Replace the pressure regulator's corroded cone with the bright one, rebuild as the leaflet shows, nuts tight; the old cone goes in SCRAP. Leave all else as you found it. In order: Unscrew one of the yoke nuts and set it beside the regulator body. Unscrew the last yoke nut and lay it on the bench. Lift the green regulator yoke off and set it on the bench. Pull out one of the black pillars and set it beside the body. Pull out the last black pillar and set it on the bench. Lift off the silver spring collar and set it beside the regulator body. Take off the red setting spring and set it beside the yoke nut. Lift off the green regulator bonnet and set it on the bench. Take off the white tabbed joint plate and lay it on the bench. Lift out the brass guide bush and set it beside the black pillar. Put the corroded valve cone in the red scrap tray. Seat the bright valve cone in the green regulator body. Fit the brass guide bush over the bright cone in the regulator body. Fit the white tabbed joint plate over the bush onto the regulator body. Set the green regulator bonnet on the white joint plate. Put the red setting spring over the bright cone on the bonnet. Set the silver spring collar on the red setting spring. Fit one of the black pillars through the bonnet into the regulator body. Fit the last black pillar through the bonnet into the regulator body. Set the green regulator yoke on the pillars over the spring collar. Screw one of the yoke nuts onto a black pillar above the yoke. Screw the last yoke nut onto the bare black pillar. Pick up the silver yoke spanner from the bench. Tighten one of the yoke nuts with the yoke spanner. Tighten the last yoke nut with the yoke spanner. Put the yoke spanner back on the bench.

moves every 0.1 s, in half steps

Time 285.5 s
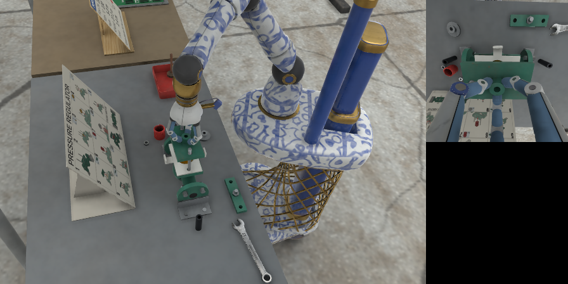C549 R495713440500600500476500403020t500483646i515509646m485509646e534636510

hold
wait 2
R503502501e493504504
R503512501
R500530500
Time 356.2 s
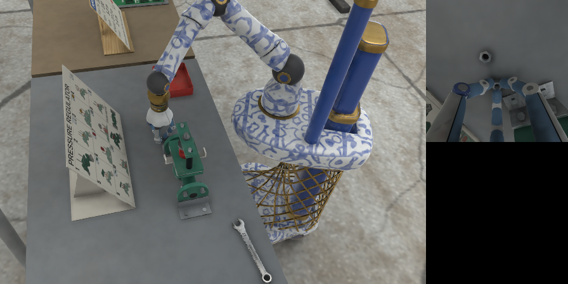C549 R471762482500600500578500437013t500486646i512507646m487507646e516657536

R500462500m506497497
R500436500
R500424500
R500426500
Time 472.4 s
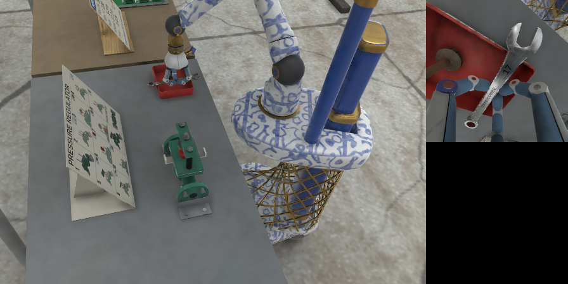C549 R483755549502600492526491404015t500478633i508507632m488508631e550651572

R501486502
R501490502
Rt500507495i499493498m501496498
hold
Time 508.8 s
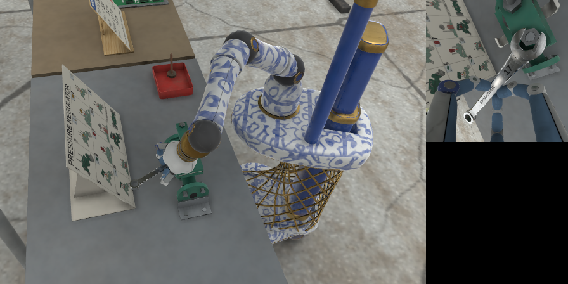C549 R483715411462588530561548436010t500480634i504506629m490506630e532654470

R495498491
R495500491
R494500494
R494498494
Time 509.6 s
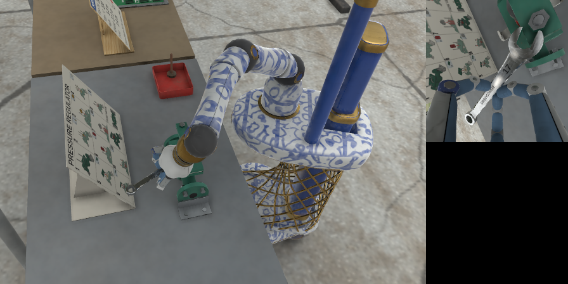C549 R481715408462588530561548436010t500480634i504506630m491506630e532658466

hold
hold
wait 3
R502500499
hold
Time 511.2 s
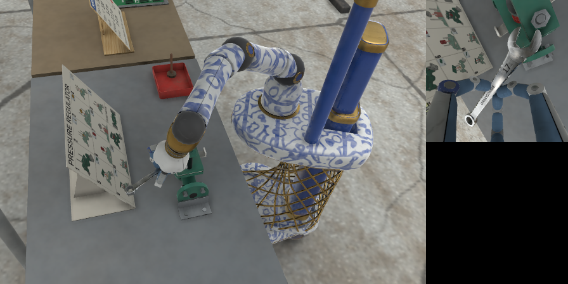C549 R480712407473594520566533433010t500480634i504506630m491506630e529658469

R498490501489500485500
R499490503489500487500
R499490503492500488500
R498490501491498486500
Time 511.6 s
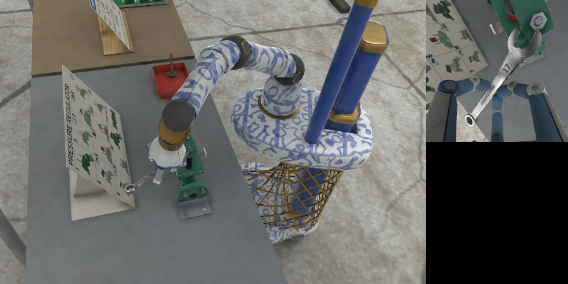C549 R480711407483598513569521431010t500480634i504506630m491506630e527659471

R498492501489498487500
R498492501489500487500
R498490501489500487500
R498490501491500486500
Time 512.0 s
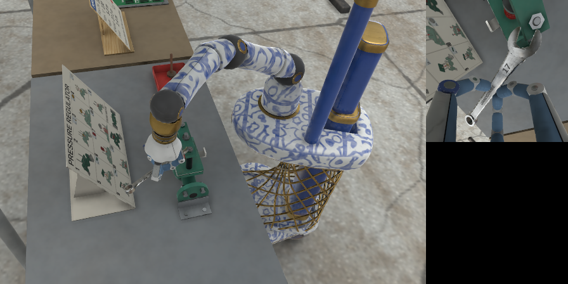C549 R480709406493600505571509430010t500480634i504506630m491506630e525660473

R499490503491500486500
R498492501492500488500
R498494501493500492500
hold
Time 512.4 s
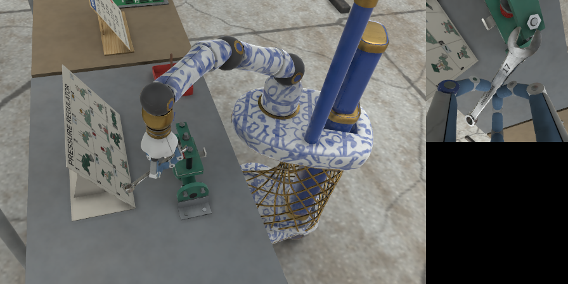C549 R480708406500600499571499430010t500480634i504506630m491506630e523661474

hold
hold
hold
R502490499500498500500
R508480497500496500500
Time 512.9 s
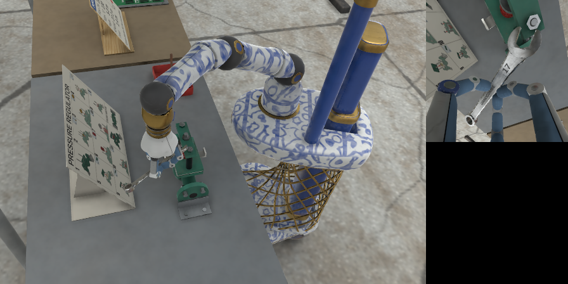C549 R480707406500600499572499430010t500480634i504506630m491506630e523661474

R530484490500488500500
R554496480500480500500
R577508470501472502500e508482510
R589518464501466502500e508484506
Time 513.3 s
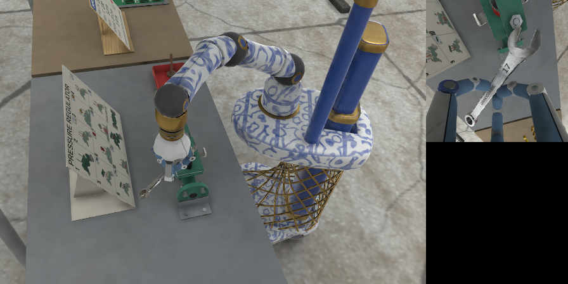C549 R490707402500600500581500441010t500480634i504506630m491506630e525658475

R595526462500462500500
R595530462499462498500
R593536463499462498500
R591540463500462500500
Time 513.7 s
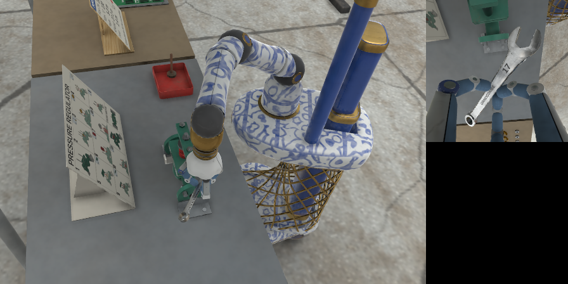C549 R510713394500600500594500465010t500480634i504506630m491506630e528656473

R589544464500462500500
R587548465499462498500
R584554466499462498500
R580558467498462501500
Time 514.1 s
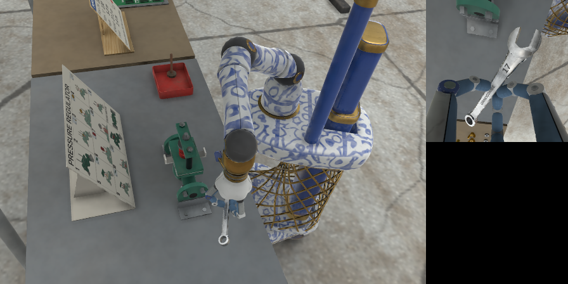C549 R529724386500600500600500493010t500480634i504506630m491506630e531658467

R574566469498462501500e504532467
R569572473499462498500
R558582477499464498500
R546588480498464501500
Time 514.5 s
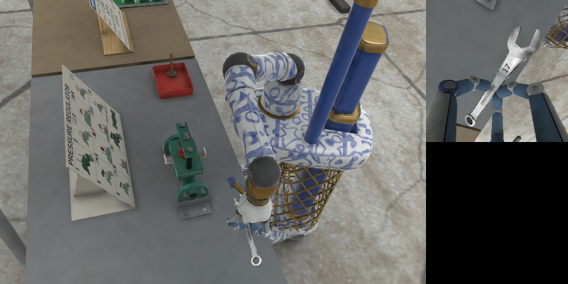C549 R543740379500600500598500521010t500480634i504506630m491506630e532666460

R530586488498470501500
R513576496497478499500
R504554499499488498500
R500534500500496500500
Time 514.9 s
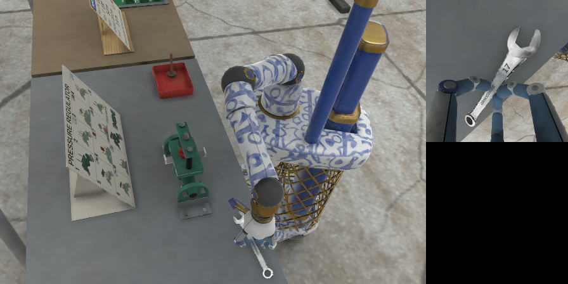C549 R547757378501600500593499538010t500480634i504506630m491506630e532673456

R500514500
hold
hold
hold
hold
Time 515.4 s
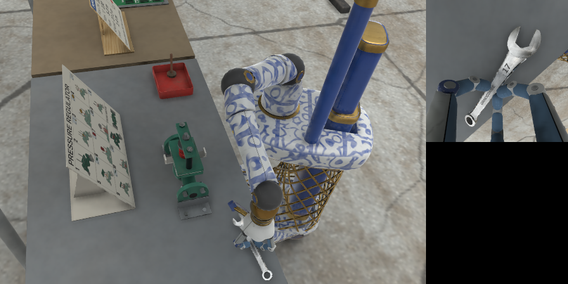C549 R547759378500600500593500538010t500480634i504506630m491506630e532674455

R500502500
R500506500
R500508500
R500508500
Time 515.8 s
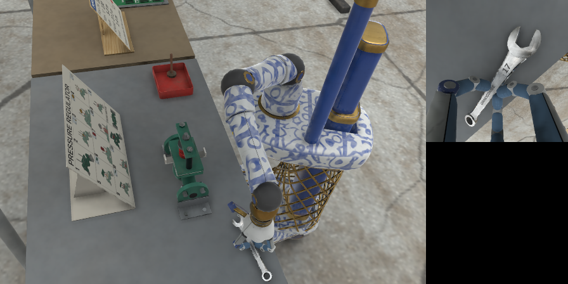C549 R547760378500600500593500538010t500480634i504506630m491506630e532675455

R501508502
R501508502
R498508501
R500508500
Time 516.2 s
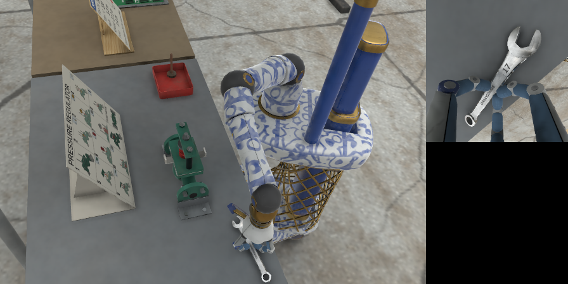C549 R547762378500600500593500538010t500480634i504506630m491506630e531676455

R500508500
R500508500
R500506500
R500504500
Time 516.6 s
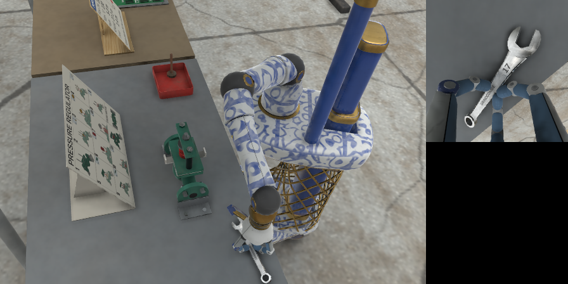C549 R547764378500600500593500538010t500480634i504506630m491506630e531677454

R500498500
R500498500
hold
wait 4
Rt500504497i502498500m499500500
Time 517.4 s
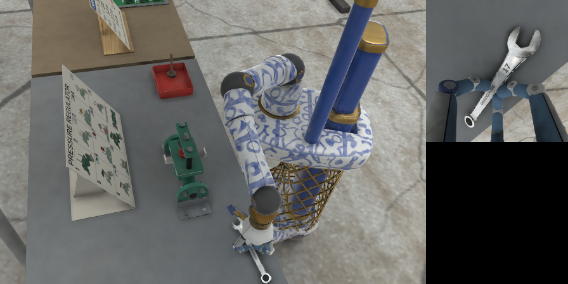C549 R547764378500600500593500538010t500480634i504506630m491506630e531677454

Rt500496499i512504502m490504501
Rt500491500i521509503m484508503
Rt500489501i521509503m483509503
Rt500492500i514507501
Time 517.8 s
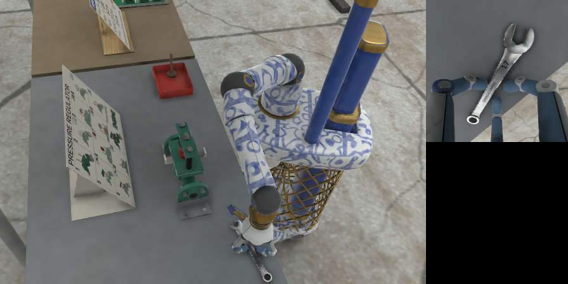C549 R547764378500600500593500538036t500472634i521512632m478513632e531677454

Rt500497499i506503500m495503500
R503500501
hold
R500498500
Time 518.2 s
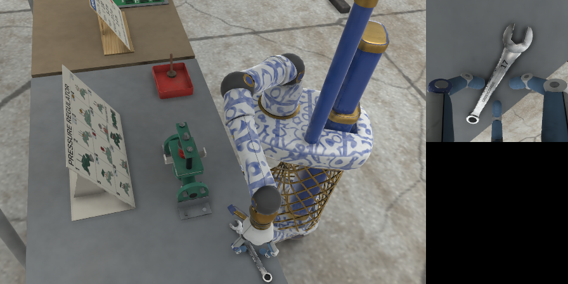C549 R548764378500600500593500538046t500469633i527515632m473516632e531676454

hold
R500490500
R501480502
R501466502
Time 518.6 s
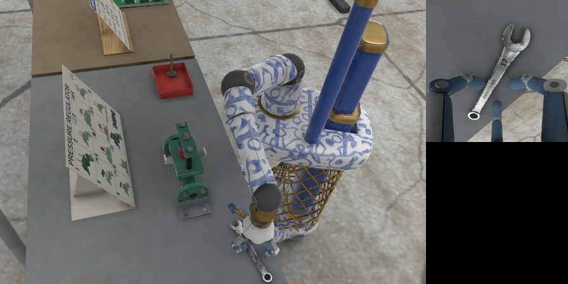C549 R548761378500600500593500538046t500469633i527515632m473516632e532675455

R499454503
R499448503
R501442504
R506432519
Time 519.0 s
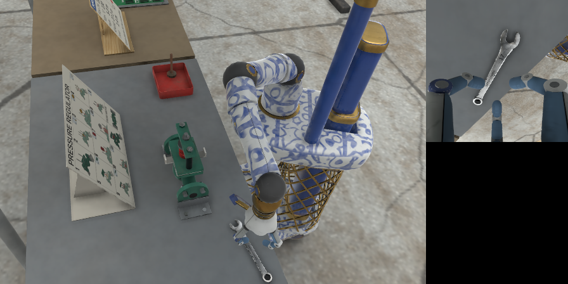C549 R548749378500600500593500538046t500469633i527515632m473516632e533670457

R512420536
R518418555
R523420564e496440556
R524430566
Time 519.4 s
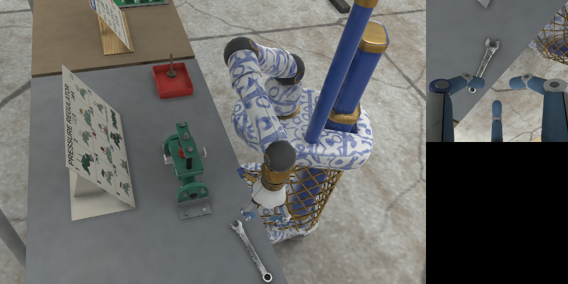C549 R552732390500600499593500538046t500469633i527515632m473516632e532657467

R521446563502498499500
R516470549
R511490532
R505500515
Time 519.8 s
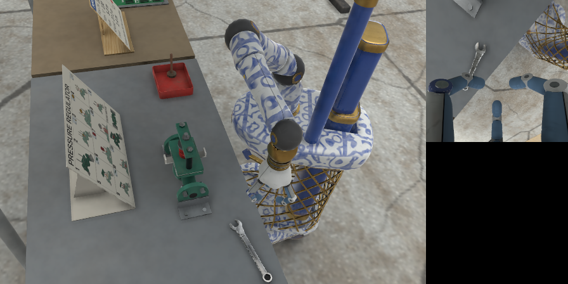C549 R555726399500600499592500538046t500469633i527515632m473516632e532649476

R502502506
hold
hold
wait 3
R498498501
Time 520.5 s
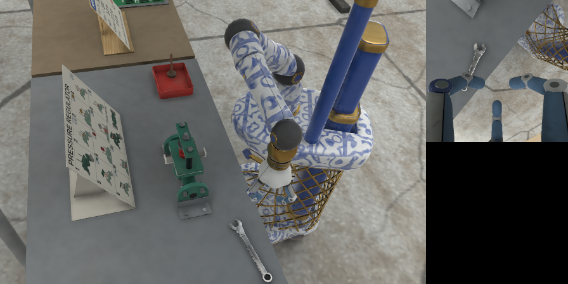C549 R555726399501600500592499539046t500469633i527515632m473516632e532649476

hold
hold
hold
hold
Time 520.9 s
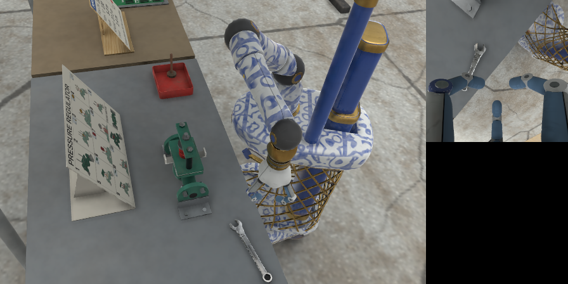C549 R555726399501600500592499539046t500469633i527515632m473516632e532649477

hold
hold
hold
hold
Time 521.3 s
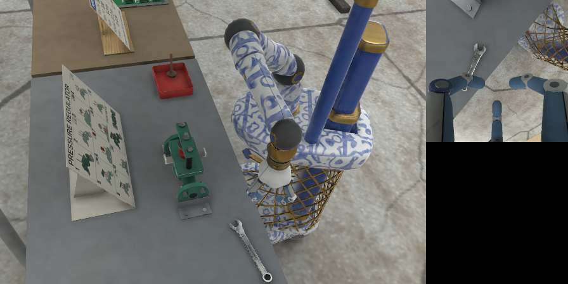C549 R555726399501600500592499539046t500469633i527515632m473516632e532649477

done
